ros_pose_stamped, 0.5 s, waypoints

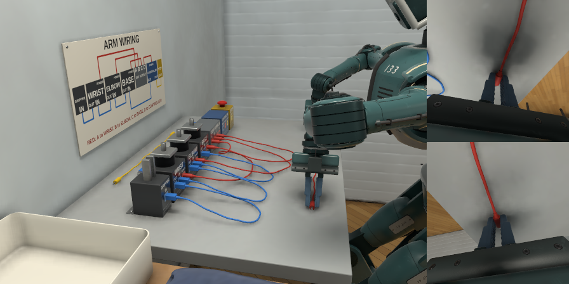R 290 -373 15, 0 -35 -94, 100 -1 0, 11. L 294 241 15, 0 34 -94, -100 0 0, 12. Base. Camera 289 1117 483, 27 -90 -34, -96 -27 -3
right_pose: {position: {x: 0.2903, y: -0.3732, z: 0.0147}, orientation: {x: 0.698, y: 0.694, z: -0.125, w: 0.124}}
right_gripper: {position: 0.0114}
left_pose: {position: {x: 0.2940, y: 0.2413, z: 0.0147}, orientation: {x: -0.695, y: 0.697, z: 0.123, w: 0.124}}
left_gripper: {position: 0.0115}
base: {forward: 0.0000, left: 0.0000, turn_left: 0.000}

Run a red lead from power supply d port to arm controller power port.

right_pose: {position: {x: 0.2905, y: -0.3725, z: 0.0667}, orientation: {x: 0.699, y: 0.694, z: -0.124, w: 0.123}}
right_gripper: {position: 0.0003}
left_pose: {position: {x: 0.2929, y: 0.2398, z: 0.0672}, orientation: {x: -0.696, y: 0.697, z: 0.125, w: 0.122}}
left_gripper: {position: 0.0001}
